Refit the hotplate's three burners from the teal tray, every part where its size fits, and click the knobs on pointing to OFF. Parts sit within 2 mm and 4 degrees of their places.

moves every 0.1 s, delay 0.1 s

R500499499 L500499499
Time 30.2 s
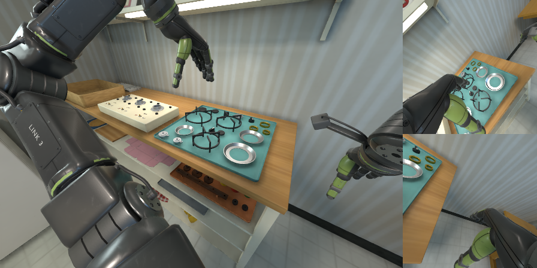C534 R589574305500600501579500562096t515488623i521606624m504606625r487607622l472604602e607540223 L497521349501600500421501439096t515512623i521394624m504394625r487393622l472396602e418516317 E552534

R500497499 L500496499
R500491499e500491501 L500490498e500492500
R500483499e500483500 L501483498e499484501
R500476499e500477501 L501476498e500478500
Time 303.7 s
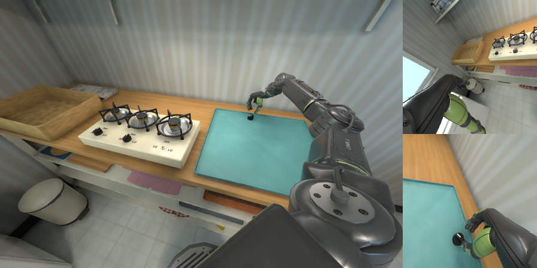C543 R577607417500600500456500590027t515526624i524568625m506567625r490540566l478539560e596562322 L380518241500600501551501414096t515512623i521394624m504394625r487393622l472396602e402513158 E468543

R499497500500512500500
R498498500500507500500
hold
R499499499500501500500
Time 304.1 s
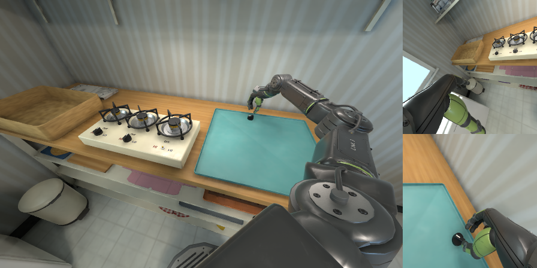C543 R577607417500600500473500596027t515526624i524568625m506567625r490540566l478539560e598561320 L380518241500600501551501414096t515512623i521394624m504394625r487393622l472396602e402513158 E468543

hold
hold
hold
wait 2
R500507500t500501500i500499500m500499500
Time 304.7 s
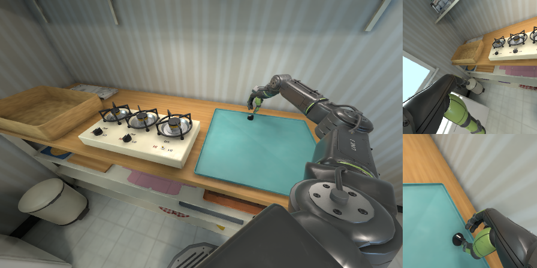C543 R576607417500600500474500597027t515526624i524568625m506567625r490540566l478539560e598561320 L380518241500600501551501414096t515512623i521394624m504394625r487393622l472396602e402513158 E468543

R500516500501499500500t500507499i499496499m500497499r500500498l501501498
R500519499t500502500i500499500m500499500r500500499l501500500
R500517499t500508498i499496499m500496499r500500498l500501498
R500512500t500501500i500500501m500499500r500500501l500500501
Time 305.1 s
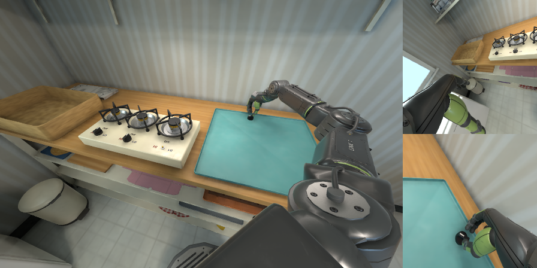C543 R577613417500600501473499596021t515530624i524565625m506566625r490540565l479539559e598562320 L380518241500600501551501414096t515512623i521394624m504394625r487393622l472396602e402513158 E468543

R500508500t500497501i500501501m500501501
R499505499
R499502499
R499500499
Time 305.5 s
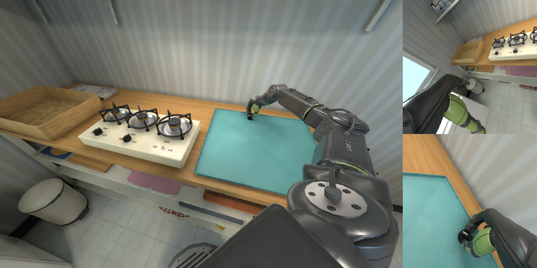C543 R577617417500600501473499596023t515528624i523566626m506566625r490540566l479539560e598564320 L380518241500600501551501414096t515512623i521394624m504394625r487393622l472396602e402513158 E468543

hold
hold
R500499500
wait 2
Rt500505500i500494500m500495500
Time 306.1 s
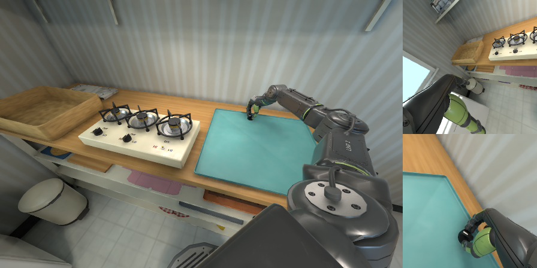C543 R577617417500600501474499596024t515527624i523566626m506566625r490540566l479539560e598564320 L380518241500600501551501414096t515512623i521394624m504394625r487393622l472396602e402513158 E468543

R499499499
Rt500505500i500493500m500494500
Rt500500499i500493499m500499499
Rt500500499i500493499
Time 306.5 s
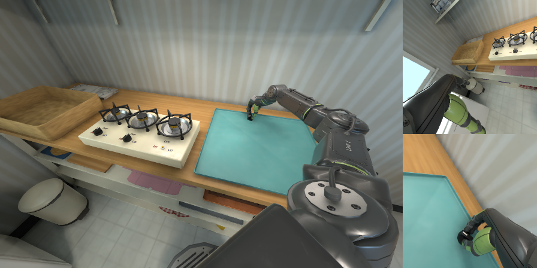C543 R577617417500600501473499596017t515529625i524560626m506563626r490540566l479539560e598564320 L380518241500600501551501414096t515512623i521394624m504394625r487393622l472396602e402513158 E468543

Rt500506499i500497499m500496499
Rt501514497i499495498m500494498r500500498l500500498
Rt501515497m500494498r500500497l501500497
Rt501511497
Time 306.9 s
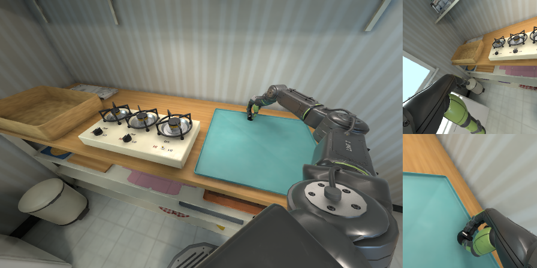C543 R577617417500600501474499596014t515530625i525560626m506558624r490540565l479539559e598564320 L380518241500600501551501414096t515512623i521394624m504394625r487393622l472396602e402513158 E468543

Rm500499500r500500497l501501497
Rt501512497r500500497
Rt502514496i498491497m499498499l500500498
Rm499497499r500500497l500500498
Rt502514496l500500498
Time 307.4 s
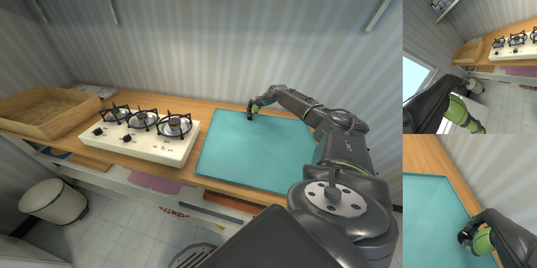C543 R577617417500600501473499596013t514531625i525560626m507557624r490540561l479540555e598564320 L380518241500600501551501414096t515512623i521394624m504394625r487393622l472396602e402513158 E468543

Rr500501497l500501498
R500500500l500501498
hold
Rt502515496r500501498l500501498
hold
Rr499501499
Rt502516495i498490497r499502499
R500495500t502519494i498489496m500496498
R500487500t502520493i498488496m500495498
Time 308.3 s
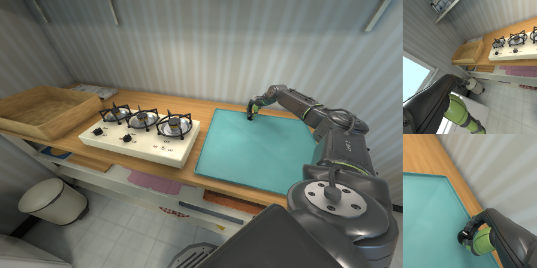C543 R577617417500600501473499596013t514531625i524560626m506557624r490542556l478542551e598564320 L380518241500600501551501414096t515512623i521394624m504394625r487393622l472396602e402513158 E468543

R499472500t502517494i498489496m500496498
R499455500t502514496i498491497m500498499
R500444500
R500438499e496484506
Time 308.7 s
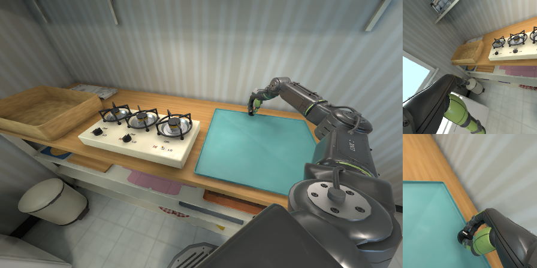C543 R577606417500600501473499596013t515531625i525561626m506557624r490543556l478542551e598561320 L380518241500600501551501414096t515512623i521394624m504394625r487393622l472396602e401513158 E468543

R499443499e494484506
R499451500
R499463500
R500475500
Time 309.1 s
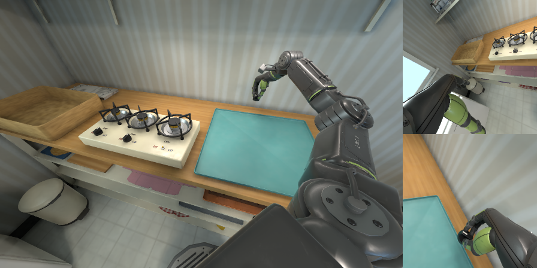C543 R577582417500600501473499596013t515531625i525561626m506557624r490543556l478542551e595555323 L380518241500600501551501414096t515512623i521394624m504394625r487393622l472396602e402513158 E468543

R499486500
hold
hold
hold
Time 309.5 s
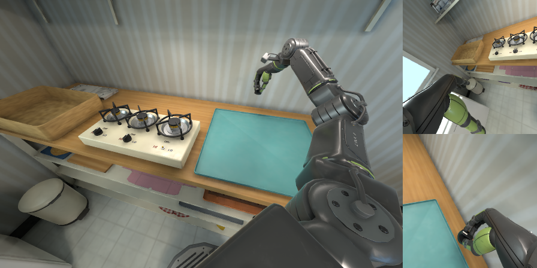C543 R577575417500600501473499596013t515531625i525561626m506557624r490543556l478542551e593553324 L380518241500600501551501414096t515512623i521394624m504394625r487393622l472396602e402513158 E468543

B503501505
B511505519
R498499500 B521511537
B529516551
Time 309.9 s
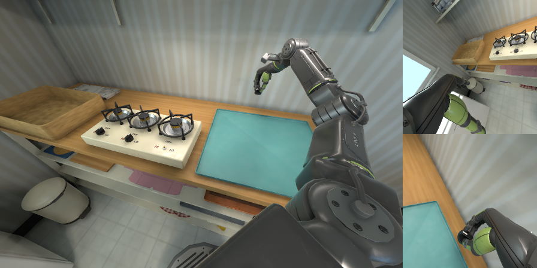C543 R577575418500600501473499596013t515531625i525561626m506557624r490543556l478542551e592553325 L380517241499600501551501414096t515512623i521394624m504394625r487393622l472396602e400513159 E468543

B531517556
B529516552
B522511538
B511505520
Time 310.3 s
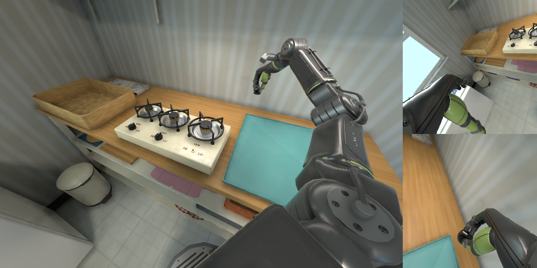C543 R576576417501600500473500596013t515531625i525561626m506557624r490543556l478542551e594553323 L380519241500600500551500414096t515512623i521394624m504394625r487393622l472396602e402513157 E468543

B506502512
B512503521
B523506539
Rt502515495i498490496m500497498 B532509553
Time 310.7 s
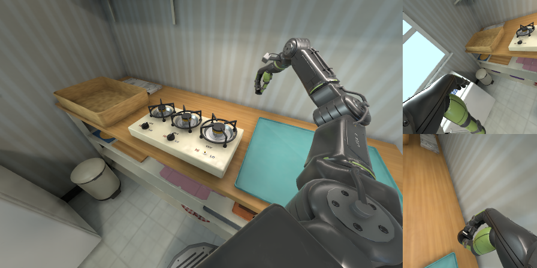C543 R577575417500600501474499596013t515531625i525561626m506557624r490543556l478542551e592553325 L380517240499600501551502414096t515512623i521394624m504394625r487393622l472396602e400514159 E468543

Rt502516495 B535510557
Rt501514496i498490497m500497499 B532509551
Ri498490497 B523506537
B510502517
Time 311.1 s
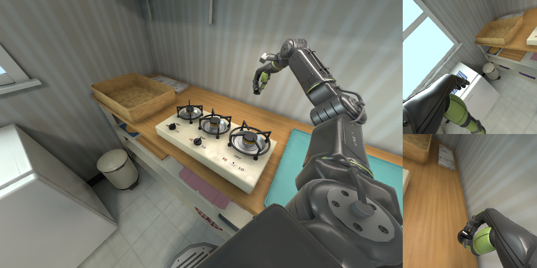C544 R576576417501600500473500596013t515531625i525561626m506557624r490543556l478542551e594553323 L380519241500600500551500414096t515512623i521394624m504394625r487393622l472396602e402513156 E468543

hold
hold
hold
hold
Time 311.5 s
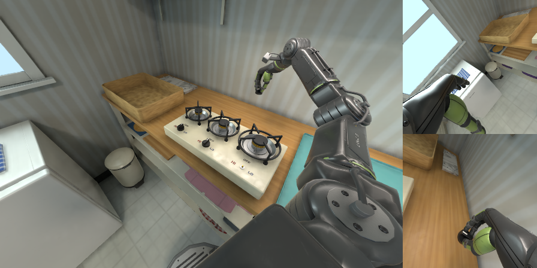C543 R578575417500600501474499596013t515531625i525561626m506557624r490543556l478542551e594553324 L381517240499600501551501414096t515512623i521394624m504394625r487393622l472396602e401514158 E468543

hold
hold
hold
hold
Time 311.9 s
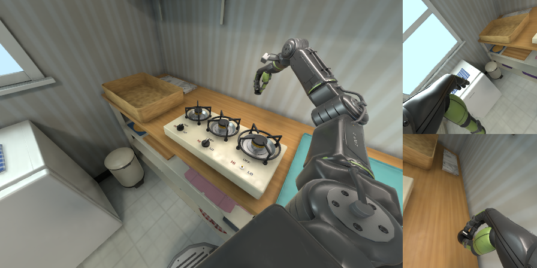C543 R577576417500600501473500596013t515531625i525561626m506557624r490543556l478542551e594553324 L380518241500600500551500414096t515512623i521394624m504394625r487393622l472396602e402513158 E468543

hold
R498497494500496500500
R494495487500490500500
R489493472500484500500
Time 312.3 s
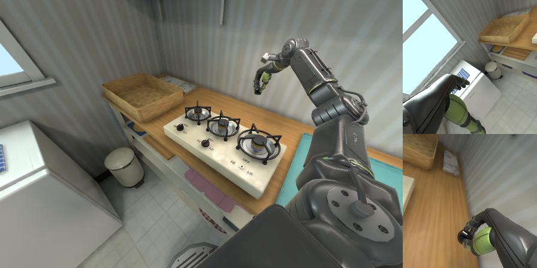C543 R576575417500600501471499596013t515531625i525561626m506557624r490543556l478542551e594553324 L380518241500600501551501414096t515512623i521394624m504394625r487393622l472396602e401513158 E468543

R485492460500479500500
R485492456500474500500t502515495
R485494457500469501500t502517494i498489496m500496498
R485496460499467501500t502519494i497488496m500495498
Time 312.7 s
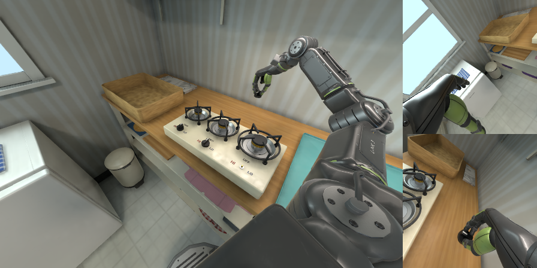C543 R571572402501600502444499583013t515531625i525561626m506557624r490543556l478542551e602554316 L380518241500600501551501414096t515512623i521394624m504394625r487393622l472396602e401513158 E468543

R485496464499467501500t502519493
R486497465499467501500
R486498466499467501500
R487498467499466500500
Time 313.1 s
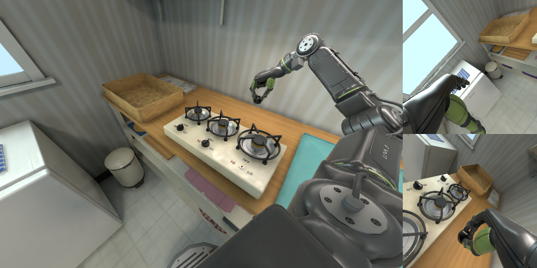C543 R564571386499600502411499546012t515532624i524561626m506557624r490543556l478542551e606553311 L380518241500600501551501414096t515512623i521394624m504394625r487393622l472396602e401513158 E468543

R488498468499466500500
R488499468499466501500
R488499469499466501500
R488500470499466500500
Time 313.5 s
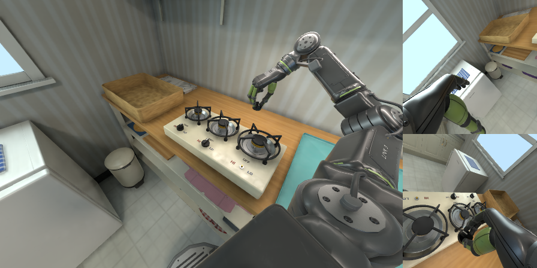C543 R559571372499600501400499498012t515532624i524561627m506557624r490543556l478542551e606554312 L380518241500600501551501414096t515512623i521394624m504394625r487393622l472396602e401513158 E468543

R488500471499467500500
R488501471499467500500
R489502472499468500500e493501508
R490502477499473500500e495498506 Le500500500
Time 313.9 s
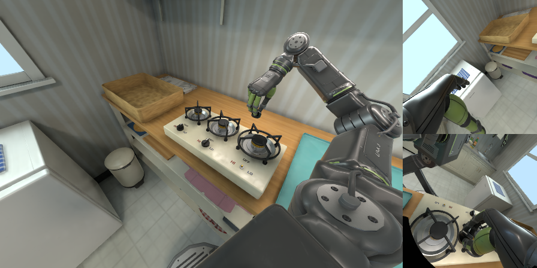C543 R554571359499600500414499450012t515532624i524561627m506557624r490543556l478542551e603555315 L380518241500600501551501414096t515512623i521394624m504394625r487393622l472396602e402513158 E468543

R493502483499479500500e497492503 Le500501500
R494501486499482501500t501516495i499488496m499497498e499488501 Le500501500
R494501486499482501500t501513496i499490497m499498499e499486500 Le500500500
R494503485499481500500e498484499
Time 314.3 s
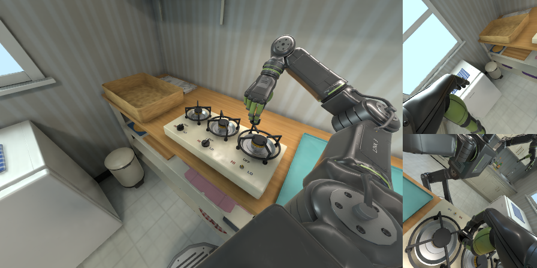C543 R551573350498600499437498423012t515532624i524561627m506557624r490543556l478542551e602552316 L380518241500600501551501414096t515512623i521394624m504394625r487393622l472396602e402513158 E468543

R494504484499481500500e497484501
R494504483499480500500e498483499
R493506480499475500500e496482501
R491507477500470500500e493481503
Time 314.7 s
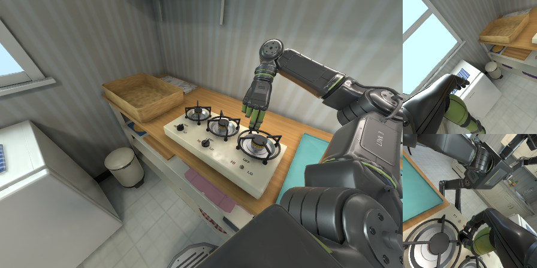C543 R548574343499600498462498407013t515532624i524561627m506557624r490543556l478542551e602545316 L380518241500600501551501414096t515512623i521394624m504394625r487393622l472396602e402513158 E468543

R490509475500468500500t501514495i498489496e491481504
R490510475499468500500t501516495m500496498e489485506
R491511476499467500500t501518494i498488496m500495498e488489508
R492513477499467500500t502519494i498487496e487492509
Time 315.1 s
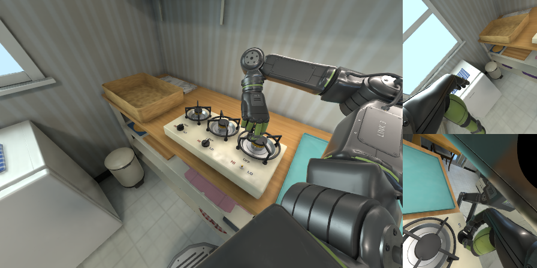C543 R544578333500600498509498400013t515531624i524561626m506557624r490543556l478542551e598537318 L380518241500600501551501414096t515512623i521394624m504394625r487393622l472396602e402513158 E468543

R491514478499467500500e485492510
R491515478499468500500e484492510
R493514481500472500500e485493509
R495513485500477500500
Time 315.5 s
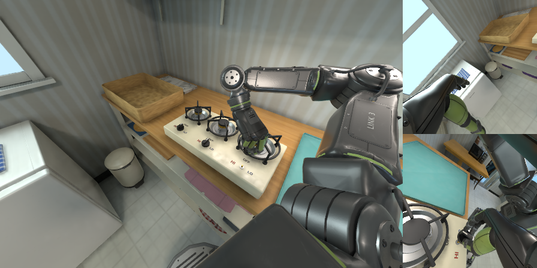C543 R540585323502600498556497417012t515532624i525561627m506557624r490543556l478542551e592533322 L380518241500600501551501414096t515512623i521394624m504394625r487393622l472396602e402513158 E468543

R497511490499485500500
R499510496499493501500
R500506499500498501500t502517495i497489496m500496498
Rt501514496i497491497m500497499
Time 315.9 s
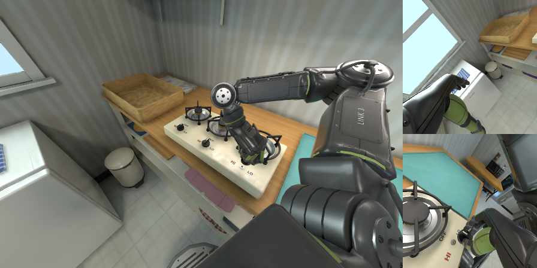C543 R539591318502600498575497434012t515532624i525561627m506557624r490543556l478542551e588533325 L380518241500600501551501414096t515512623i521394624m504394625r487393622l472396602e402513159 E468543

hold
hold
hold
hold
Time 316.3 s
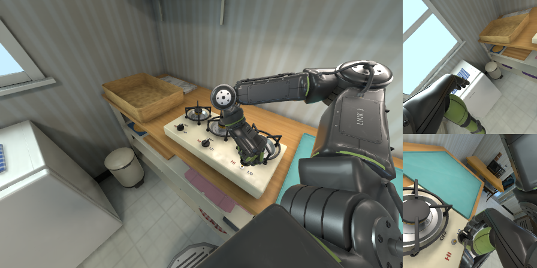C543 R539591318502600498575497434012t515531625i524561627m506557624r490543556l478542551e588533325 L380518241500600501551501414096t515512623i521394624m504394625r487393622l472396602e402513158 E468543

hold
R500500500
R500501501500499500500
R499507504502496499500
R499513507503494499500
R499514505
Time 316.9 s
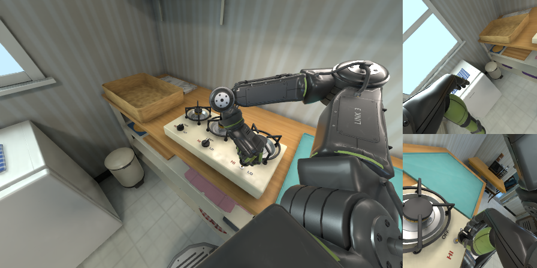C543 R538593320503600500577498437012t515531625i524561627m506557624r490543556l478542551e587533326 L380518241500600501551501414096t515512623i521394624m504394625r487393622l472396602e402513159 E468543

R500513502501498500500
R500509501
R500506500500500500500
R500504500
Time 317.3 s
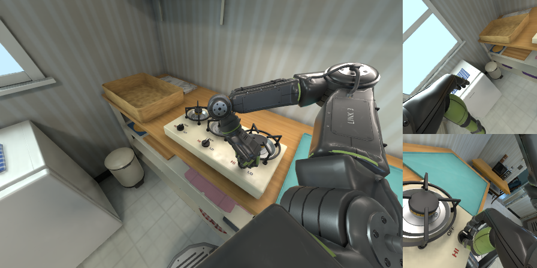C543 R538598321503600502579498439012t515531625i524561627m506557624r490543556l478542551e585534327 L380518241500600501551501414096t515512623i521394624m504394625r487393622l472396602e402513158 E468543

R501504500
R501505500e499498500
R500505500
Rt501511497i499491497m500495498
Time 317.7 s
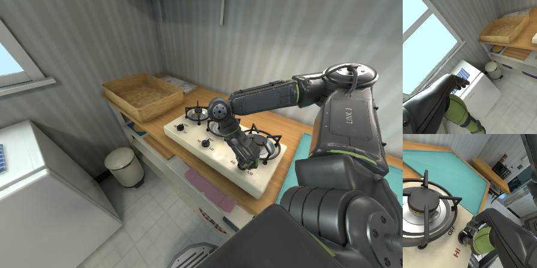C543 R538601321503600501579498439007t515535624i523558626m506557624r490543556l478542551e585535328 L380518241500600501551501414096t515512623i521394624m504394625r487393622l472396602e402513158 E468543

Ri500493498
hold
hold
hold
